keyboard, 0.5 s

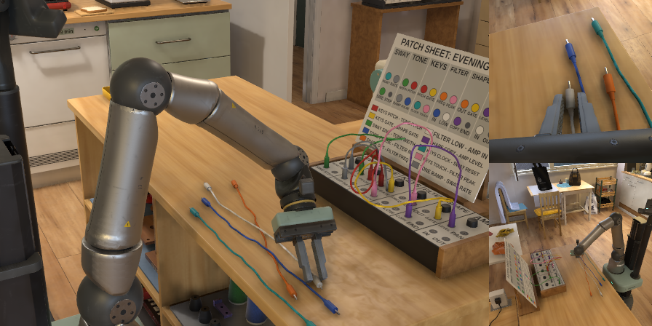R 130 661 1043, 19 71 -68, -96 0 -27, 18. Base. Camera 677, 0 39 92, 100 0 0

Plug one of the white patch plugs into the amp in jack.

> d1 r12 w1 x18
